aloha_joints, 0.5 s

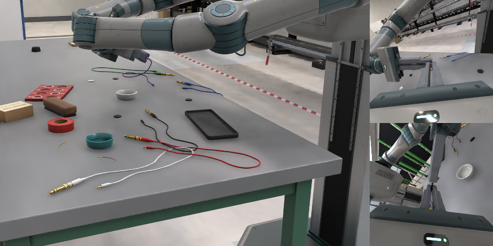R joints 68 48 -80 74 -32 92 -35, 545 -216 104, -50 80 -32, 49 -4 -87, 7. L joints 70 -5 -69 39 -52 97 -109, 567 -187 115, -71 -60 -37, -56 80 -23, 8. Torso joints 705. Base. Camera 1033 1187 387, -39 -87 -32, -91 40 1
[1.227, -0.090, -1.198, 0.689, -0.908, 1.694, -1.906, 0.06, 1.184, 0.841, -1.398, 1.296, -0.559, 1.609, -0.614, 0.06, 0.705, 0.000, 0.000, 0.000]

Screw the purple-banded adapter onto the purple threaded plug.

[1.206, -0.111, -1.114, 0.665, -0.992, 1.737, -2.844, 0.04, 1.183, 0.841, -1.397, 1.296, -0.556, 1.610, -0.616, 0.00, 0.706, 0.000, 0.000, 0.000]
